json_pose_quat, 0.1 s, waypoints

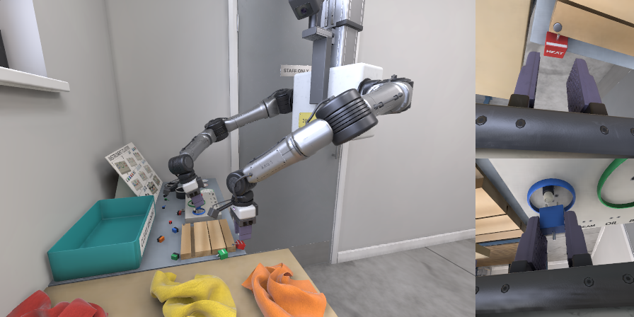R 544 -232 924, -31 14 -94, -40 -92 -1, 23. L 521 35 906, 0 1 -100, -29 -96 0, 33. Base. Camera 900 532 1292, -58 -79 -22, -81 59 -1
{"right": {"position": [0.544, -0.232, 0.924], "rotation": [0.039, -0.964, 0.200, 0.171], "gripper": 0.023}, "left": {"position": [0.521, 0.035, 0.906], "rotation": [0.002, -0.989, 0.149, 0.002], "gripper": 0.033}, "base": [0.000, 0.000, 0.000]}

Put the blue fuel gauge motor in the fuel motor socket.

{"right": {"position": [0.543, -0.231, 0.920], "gripper": 0.000}, "left": {"position": [0.521, 0.035, 0.907], "rotation": [-0.002, -0.988, 0.151, 0.000]}}
